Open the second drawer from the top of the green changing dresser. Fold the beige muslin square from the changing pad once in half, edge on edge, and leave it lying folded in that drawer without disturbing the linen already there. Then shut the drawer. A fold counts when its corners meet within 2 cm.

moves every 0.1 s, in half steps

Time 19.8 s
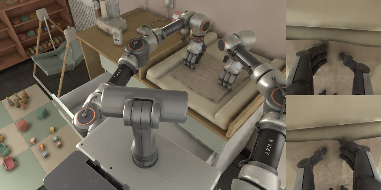C545 R604675441500600500425500434031t500475645i523523647m500523647r477523647e606622356 L568676482500600500575500566032t500526645i523476646m500476646r477476646e495631446

Rt500506500i500495500m500495500r500495500 Lt500495500i500504500m500504500r500504500
Rt500506500i500495500m500495500r500495500 Lt500495500i500504500m500504500r500504500
Rt500506500i500495500m500495500r500495500 Lt500495500i500504500m500504500r500504500
Rt500505500i500495500m500495500r500495500 Lt500495500i500504500m500504500r500504500
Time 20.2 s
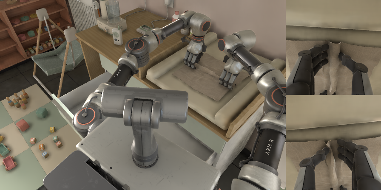C545 R604675441500600500425500434020t500481645i523518646m500518647r477518646e606622356 L568676482500600501575500566023t500521645i523481646m500480646r477480646e495631446

Rt500505500i500495500m500495500r500495500 Lt500495500i500504500m500504500r500504500
Rt500505500i500495500m500495500r500495500 Lt500496500i500504500m500504500r500504500
Rt500505500i500495500m500495500r500495500 Lt500496500i500504500m500504500r500504500
Rt500505500i500495500m500495500r500495500 Lt500496500i500504500m500504500r500504500
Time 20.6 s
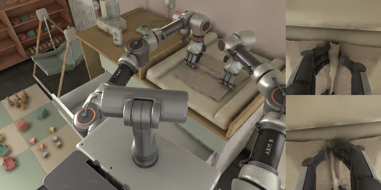C545 R604676441500600500425500434009t500486645i523512646m500512647r477512646e606622356 L568676482500600501575500566014t500516645i523485646m500485646r477485646e495631446

Rt500505500i500495500m500495500r500495500 Lt500496500i500504500m500504500r500504500
Rt500505500i500495500m500495500r500495500 Lt500496500i500504500m500504500r500504500
Rt500504500i500496500m500495500r500496500 Lt500496500i500504500m500504500r500504500
Rt500504500i500496500m500495500r500496500 Lt500496500i500504500m500504500r500504500
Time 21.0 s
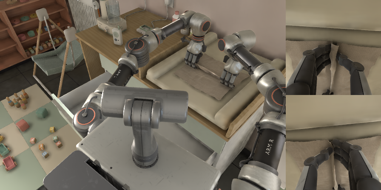C545 R604675441500600500425500434000t500490645i523507646m500508647r477507646e606622356 L568676482500600501575500566005t500512644i523490646m500489646r477489646e495631446

Rt500502500i500496500m500495500r500495500 Lt500496501i500504501m500504501r500504501
Rt500500499i500495500m500499500r500495500 Lt500496501i500504501m500504501r500504501
Rt500500499i500495500r500495500 Lt500496500i500504500m500505500r500504500
Rt500503499i500500499m500497499r500499500 Lt500494500i500506500m500506500r500506500
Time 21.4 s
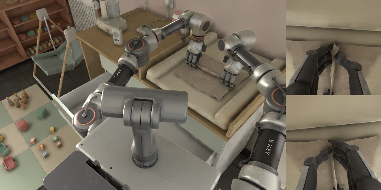C545 R604675441500600500425500434000t500489645i523502647m500507647r477503647e606622356 L568675482500600501575500566001t500510645i523494647m500491648r477494647e495631446

Rt500509497i500499498m500495498r500498498 Lt500499500i500506500m500502499r500506500
Rt500514494i500496497m500492497r500496497 Li500506500r500505500
Rt500516492i500495497m500490496r500494496 Lt500493498i500503499m500506498r500502499
Lt500488495i500504497m500510497r500504497
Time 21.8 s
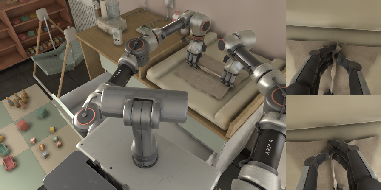C545 R604675441500600500425500434000t500490645i523499644m500508647r477501645e606622356 L568675482500600500575500566000t500509646i523499647m500491648r477497647e495631446

Rt500515493i500497499 Lt500483492i500506496m500512496r500507496
Rr500496499 Lt500483491m500513495
R500504502i500499500 L500504502
R498488500 L498490498t500484492
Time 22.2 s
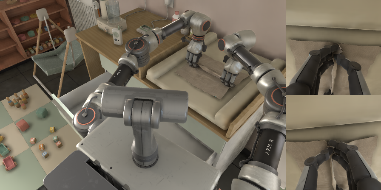C545 R604675441500600499425500434000t500491645i523497643m500508647r477500645e606622356 L568675482500600500575500566000t500507645i523503644m500490648r477500646e495631446

R493470497 L495472495
R487452492 L490452489
R481444485 L483442482
R474442478e501460480 L474442474
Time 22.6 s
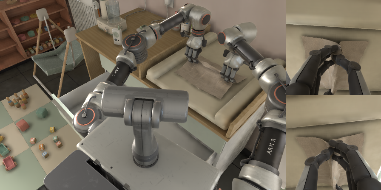C545 R601665439500600500425500434000t500492644i523497643m500509648r477499645e606618355 L566665479500600501575500566000t500506645i523504644m500489649r477501645e493626446

R469444472 L467444469498498500500
R467450473500498500500 L465450469
R472460474 L469458472
R479470479 L477468479
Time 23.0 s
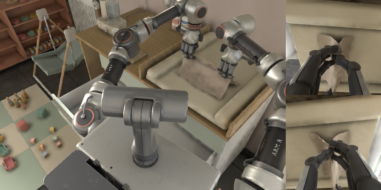C545 R594655433500600500425500433000t500492644i523497643m500509648r477499644e607610350 L559654473500600500575500567000t500505644i523504644m500488649r477501645e484621448

R486480488 L484480486
R493492495 L493492495
L498498500
R502500500
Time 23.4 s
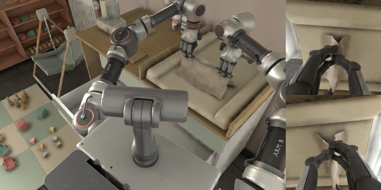C545 R593653432500600500425500434000t500492644i523497643m500509648r477499644e607608349 L557653471500600500575500567000t500505644i523504644m500488649r477501645e482619448

hold
R500500500 L500500500
hold
hold
B496501500
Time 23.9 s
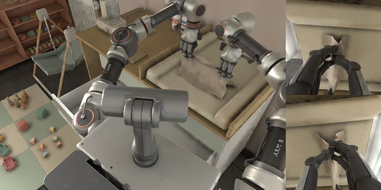C545 R593653432500600500425500433000t500492644i523497643m500509648r477499644e607608349 L557653471500600499575501567000t500505644i523504644m500488649r477501645e482619448

B488502500
B476503500
B464505500
R495494495502500500500 B454508500
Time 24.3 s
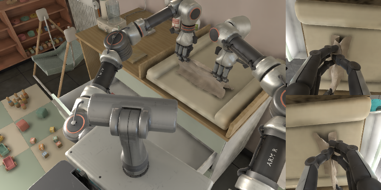C545 R584653424500600500425500433000t500492644i523497643m500509648r477499644e600608342 L549653463499600499575501566000t500505644i523504644m500488649r477501645e475619441

R495496497 B447509500
B441508500
B438509499
B437510499
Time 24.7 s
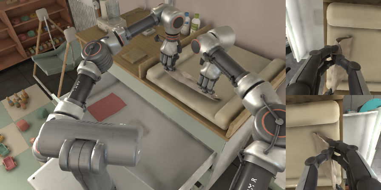C545 R565653405500600500425500434000t500492644i523497643m500509648r477499644e581608325 L529652445500600500575501566000t500505644i523504644m500488649r477501645e456619424

B438510500
B441509500
B448508500
L504502499500498500500 B456507500
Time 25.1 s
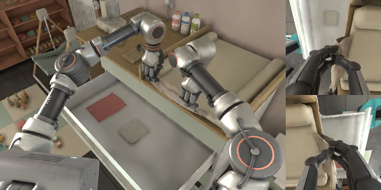C545 R545652388500600500425500434000t500492644i523497643m500509648r477499644e562608307 L510652428500600500575500567000t500505644i523504644m500488649r477501645e436619407

B466505500
B476504500
B488502500
L503502504
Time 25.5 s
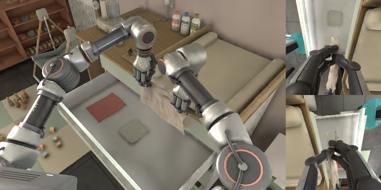C545 R538652382500600500425500434000t500492644i523497643m500509648r477499644e553608299 L503652421500600500574500567000t500505644i523504644m500488649r477501645e428620399

hold
hold
hold
hold
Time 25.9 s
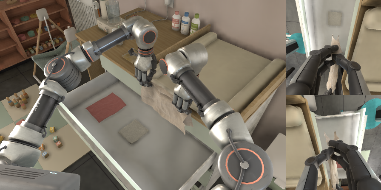C545 R539653383500600500425500434000t500492644i523497643m500509648r477499644e554608299 L504653422500600499574500567000t500505644i523504644m500488649r477501645e428619399

hold
hold
hold
hold
